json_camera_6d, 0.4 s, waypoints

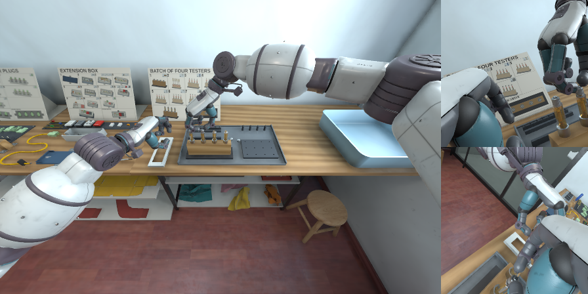R -79 -73 619, -1 70 71, -95 22 -23, 5, tips 24 40 133, 26 76 135, 9 54 93. L -217 -44 622, 39 25 89, -7 97 -24, 10, tips 24 -36 133, 26 -80 135, 9 -54 93. Base. Head 0 45. Camera 543, 0 -71 -71
{"right": {"position": [-0.079, -0.073, 0.619], "rotation": [0.319, 0.679, -0.662, -0.948, 0.222, -0.228], "gripper": 0.005, "thumb": [0.024, 0.040, 0.133], "index": [0.026, 0.076, 0.135], "middle": [0.009, 0.054, 0.093]}, "left": {"position": [-0.217, -0.044, 0.622], "rotation": [0.917, -0.032, -0.397, -0.070, 0.968, -0.241], "gripper": 0.010, "thumb": [0.024, -0.036, 0.133], "index": [0.026, -0.080, 0.135], "middle": [0.009, -0.054, 0.093]}, "base": [0.000, 0.000, 0.000], "head": [0.000, 0.786]}

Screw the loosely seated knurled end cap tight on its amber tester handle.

{"right": {"position": [-0.080, -0.069, 0.618], "rotation": [0.940, 0.239, -0.244, -0.342, 0.663, -0.666], "gripper": 0.005, "thumb": [0.024, 0.039, 0.133], "index": [0.026, 0.076, 0.135], "middle": [0.009, 0.054, 0.093]}, "left": {"position": [-0.218, -0.044, 0.622], "rotation": [0.917, -0.033, -0.399, -0.070, 0.968, -0.240], "gripper": 0.011, "thumb": [0.024, -0.036, 0.133], "index": [0.026, -0.080, 0.135], "middle": [0.009, -0.054, 0.093]}, "base": [0.001, 0.000, 0.000], "head": [0.000, 0.786]}
